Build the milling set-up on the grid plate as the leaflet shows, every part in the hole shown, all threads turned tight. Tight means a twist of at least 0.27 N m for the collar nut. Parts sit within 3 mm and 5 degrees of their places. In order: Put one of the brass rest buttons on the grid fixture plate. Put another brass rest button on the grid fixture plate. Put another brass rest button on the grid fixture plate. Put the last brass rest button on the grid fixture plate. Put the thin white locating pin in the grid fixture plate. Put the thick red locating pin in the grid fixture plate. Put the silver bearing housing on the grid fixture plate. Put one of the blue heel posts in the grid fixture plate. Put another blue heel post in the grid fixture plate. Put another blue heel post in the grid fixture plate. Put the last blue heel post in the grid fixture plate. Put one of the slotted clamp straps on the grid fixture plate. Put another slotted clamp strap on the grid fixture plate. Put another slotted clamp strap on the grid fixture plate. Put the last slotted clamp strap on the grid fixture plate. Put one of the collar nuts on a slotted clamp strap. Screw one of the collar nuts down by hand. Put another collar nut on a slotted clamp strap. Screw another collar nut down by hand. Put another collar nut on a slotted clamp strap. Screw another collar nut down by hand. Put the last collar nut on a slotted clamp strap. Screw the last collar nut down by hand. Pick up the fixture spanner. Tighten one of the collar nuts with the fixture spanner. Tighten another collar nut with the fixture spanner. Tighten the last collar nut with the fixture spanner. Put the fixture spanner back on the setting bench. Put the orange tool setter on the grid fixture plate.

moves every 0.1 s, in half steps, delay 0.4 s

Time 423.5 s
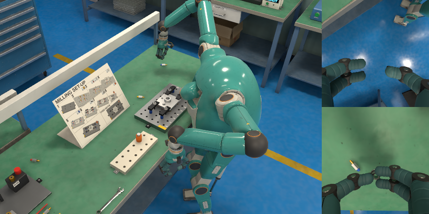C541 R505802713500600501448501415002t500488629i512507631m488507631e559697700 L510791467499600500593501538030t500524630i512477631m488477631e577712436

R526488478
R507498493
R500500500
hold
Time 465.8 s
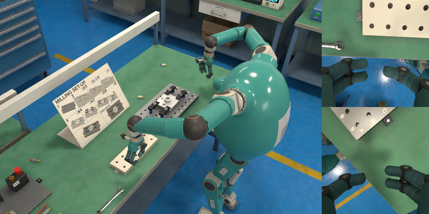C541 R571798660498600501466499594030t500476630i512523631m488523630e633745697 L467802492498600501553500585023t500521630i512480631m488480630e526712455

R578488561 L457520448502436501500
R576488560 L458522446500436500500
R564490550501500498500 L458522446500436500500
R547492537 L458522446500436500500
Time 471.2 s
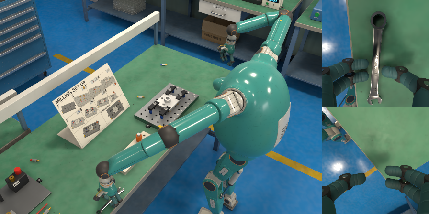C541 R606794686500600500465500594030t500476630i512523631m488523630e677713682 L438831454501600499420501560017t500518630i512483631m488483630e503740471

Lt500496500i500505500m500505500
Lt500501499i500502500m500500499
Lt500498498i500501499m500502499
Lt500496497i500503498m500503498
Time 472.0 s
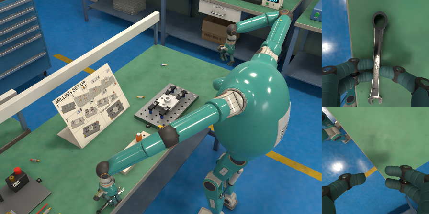C541 R606794686500600500465500594030t500476630i512523631m488523630e677713682 L438832454501600500420501560007t500514630i512490631m488489631e503740471

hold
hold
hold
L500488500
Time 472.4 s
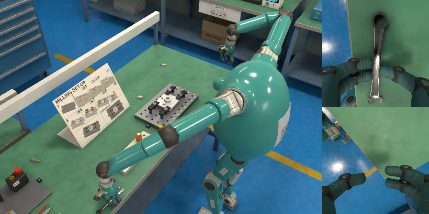C541 R606794686500600500465500594030t500476630i512523631m488523630e677713682 L438832454501600500420501560007t500514630i512489631m488489631e503740471

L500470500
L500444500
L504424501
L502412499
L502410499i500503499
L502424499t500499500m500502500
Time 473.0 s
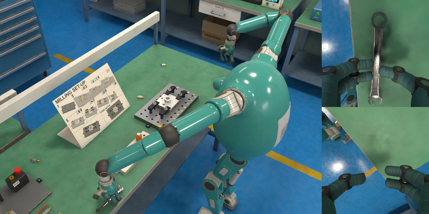C541 R606794686500600500465500594030t500476630i512523631m488523630e677713682 L438827454501600500420501561007t500514630i512489631m488489631e504737470

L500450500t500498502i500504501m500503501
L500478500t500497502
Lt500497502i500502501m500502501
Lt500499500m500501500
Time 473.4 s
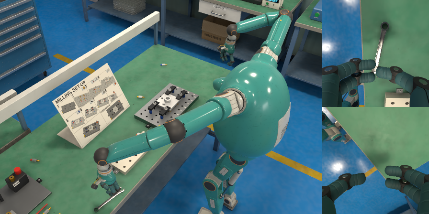C541 R606794686500600500465500594030t500476630i512523631m488523630e677713682 L439808454500600499420500560000t500509627i512493629m488493629e508727466

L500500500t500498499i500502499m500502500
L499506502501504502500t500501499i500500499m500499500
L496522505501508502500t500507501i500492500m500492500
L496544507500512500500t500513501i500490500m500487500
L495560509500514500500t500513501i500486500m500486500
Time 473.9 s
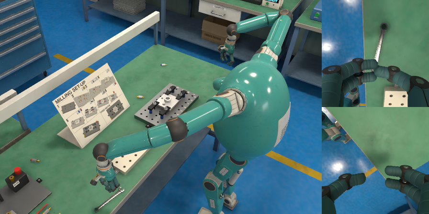C541 R606794686500600500465500594030t500476630i512523631m488523630e677713682 L439803454501600500420501560000t500507629i512495631m488495630e510724465

L496556507499514502500i500490500
L496544507499512502500
L499526504
L499510502502502501500
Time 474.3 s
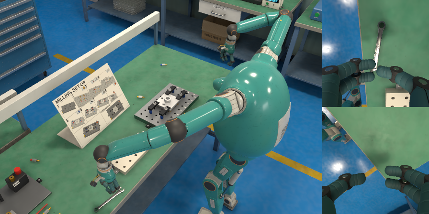C541 R606794686500600500465500594030t500476630i512523631m488523630e677713682 L438808455500600500424500565006t500513630i512490630m488489630e509726466

hold
hold
hold
hold
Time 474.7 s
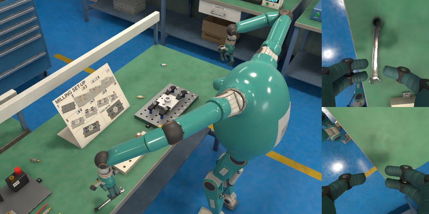C541 R606794686500600500465500594030t500476630i512523631m488523630e677713682 L438818457499600500429499571023t500521630i512481630m488480630e506731467

L500498500
L500496500
L500496500
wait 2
L498518499498500499500
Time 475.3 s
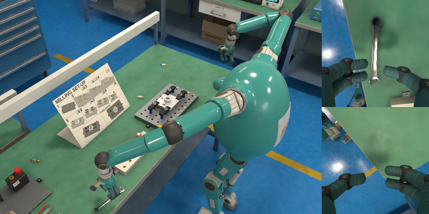C541 R606794686500600500465500594030t500476630i512523631m488523630e677713682 L437818457499600501430499571024t500521630i512480630m488480630e506731467

L497536497
L497544497499500498500
L497542497
L498538499
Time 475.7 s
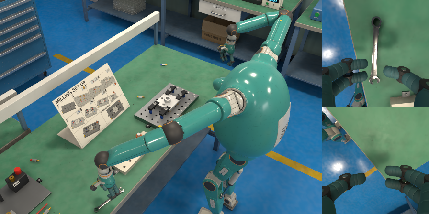C541 R606794686500600500465500594030t500476630i512523631m488523630e677713682 L437818457499600501430499571024t500521630i512480630m488480630e507731467

L500528500
L500514500
hold
hold
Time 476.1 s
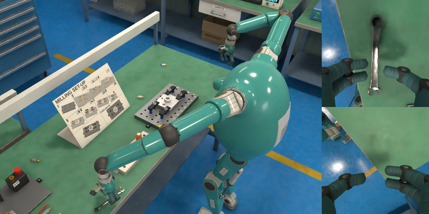C541 R606794686500600500465500594030t500476630i512523631m488523630e677713682 L437828456500600500430500571024t500521630i512480630m488480630e504737470

hold
L500502500
L502504501
L502506501
L501506498
L500506500
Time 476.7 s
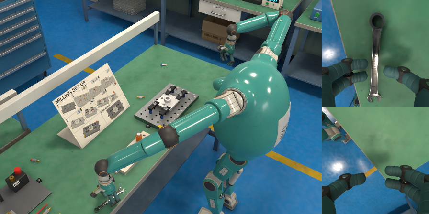C541 R606794686500600500465500594030t500476630i512523631m488523630e677713682 L437830456500600500430500571024t500521630i512480630m488480630e503740471

L500504500
L500504500
L500504500
L500504500
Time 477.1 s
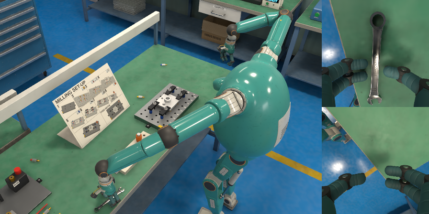C541 R606794686500600500465500594030t500476630i512523631m488523630e677713682 L437832456500600500430500571024t500521630i512480630m488480630e503741471

L500504500
L500506500
L500498500
L500496500
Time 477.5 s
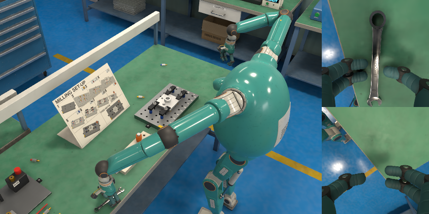C541 R606794686500600500465500594030t500476630i512523631m488523630e677713682 L437832456500600500430500571024t500521630i512480630m488480630e503741471

hold
L500498500
hold
hold
L500498500t500494499i500505500m500505500
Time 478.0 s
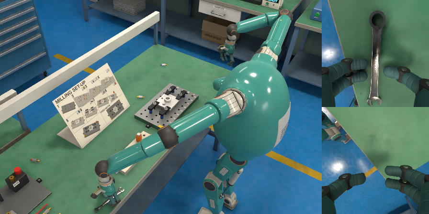C541 R606794686500600500465500594030t500476630i512523631m488523630e677713682 L437832456500600500430500571024t500521630i512480630m488480630e503741471

L500496500
hold
Lt500497500i500505500m500505500
Lm500505500
Lt500497500i500505500
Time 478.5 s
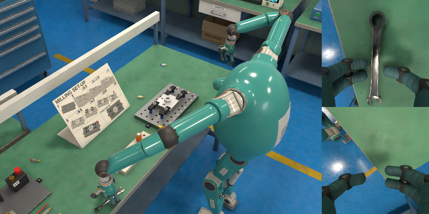C541 R606794686500600500465500594030t500476630i512523631m488523630e677713682 L437832456500600500430500571022t500520630i512481630m488481630e503741471

Lt500497500i500505500m500505500
Lt500496500i500505500m500505500
Lt500501500i500500499
Li500500499m500505500
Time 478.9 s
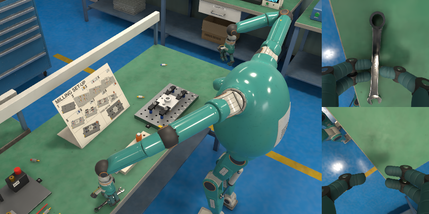C541 R606794686500600500465500594030t500476630i512523631m488523630e677713682 L437831456500600500430500571010t500515629i512487630m488487630e503741471

L500504500t500498499i500502499m500500499
Lt500496498i500504499m500500499
Lt500495497m500500499
Li500505498
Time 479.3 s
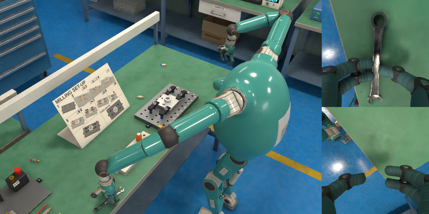C541 R606794686500600500465500594030t500476630i512523631m488523630e677713682 L437831456500600500430500571006t500514630i512489631m488492630e503740471

Lt500496498m500501500
hold
L500502500
hold
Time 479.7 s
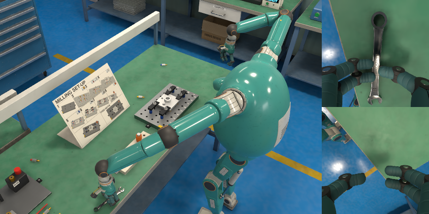C541 R606794686500600500465500594030t500476630i512523631m488523630e677713682 L437832456500600500430500571005t500513630i512489631m488493629e503741471

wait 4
L500496500
L501488498
L501482498t500496498i500506496
L500480500
L498474501
L494464505
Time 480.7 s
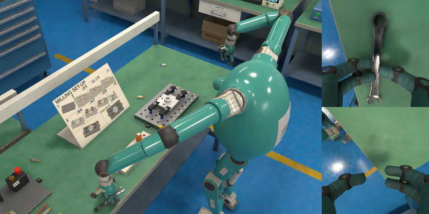C541 R606794686500600500465500594030t500476630i512523631m488523630e677713682 L437831456500600500430500571004t500513630i512489631m488494629e503740471

L483448514
L471432521
L461422526
L460424530t500497499i500502500m500501500
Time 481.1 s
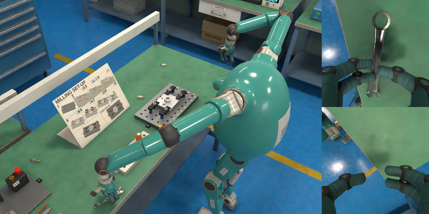C541 R606794686500600500465500594030t500476630i512523631m488523630e677713682 L437827456500600500430500571004t500513630i512489631m488494629e504737470

L465438525i500501501
L478460517t500497502i500502503m500502502
L491484508t500497502i500502502
Lt500500501i500499501m500500501
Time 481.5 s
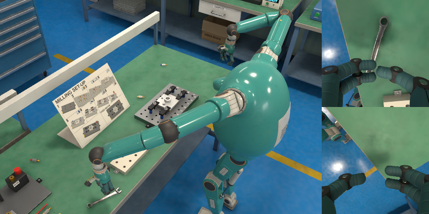C541 R606794686500600500465500594030t500476630i512523631m488523630e677713682 L431813460500600500430500571000t500510628i512494628m488494629e502733473

Lt500498499i500502499m500503499
L501502498500502500500t500497498m500503498
L506514493501512502500t500502499i500497499m500497499
L510532486501520502500t500511502i500489500m500490500
